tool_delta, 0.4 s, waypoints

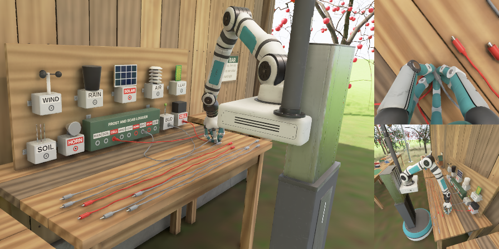R 184 495 1659, 23 94 27, -62 35 -70, 21, tips 0 -21 146, 12 -3 148, 10 14 146, -11 14 146, -12 -3 148. Base. Camera 514, 1 25 97, 100 -6 0

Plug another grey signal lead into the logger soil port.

R500495489501500500497t500528481i460512460m477468467r523468467l540511461 B500500500
